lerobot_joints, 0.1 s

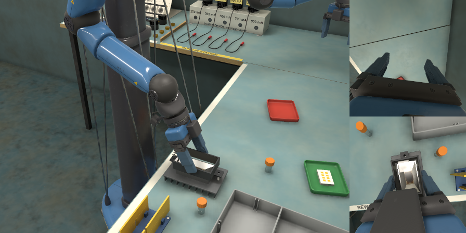R joints 7 -37 113 8 -51 -18, 289 -215 71, 44 6 -90, 13 -99 0, 71. L joints 42 23 83 1 -103 -148, 457 548 204, 4 2 -100, 96 -28 4, 94. Torso joints 831. Base. Camera 634 -848 712, -45 69 -57, 83 55 0
{"right_j1.pos": 6.8, "right_j2.pos": -36.9, "right_j3.pos": 113.1, "right_j4.pos": 8.3, "right_j5.pos": -51.0, "right_j6.pos": -18.0, "right_grip.pos": 75, "left_j1.pos": 41.7, "left_j2.pos": 23.0, "left_j3.pos": 83.0, "left_j4.pos": 0.7, "left_j5.pos": -103.1, "left_j6.pos": -147.8, "left_grip.pos": 100, "t1.pos": 831.0, "forward.pos": 0.0, "left.pos": 0.0, "turn_left.pos": 0.0}

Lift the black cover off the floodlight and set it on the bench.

{"right_j1.pos": -3.2, "right_j2.pos": -36.8, "right_j3.pos": 115.2, "right_j4.pos": 2.7, "right_j5.pos": -52.2, "right_j6.pos": -5.5, "right_grip.pos": 65, "left_j1.pos": 41.6, "left_j2.pos": 22.9, "left_j3.pos": 83.0, "left_j4.pos": 0.7, "left_j5.pos": -103.1, "left_j6.pos": -147.7, "left_grip.pos": 100, "t1.pos": 831.0, "forward.pos": -0.1, "left.pos": 0.1, "turn_left.pos": 0.0}
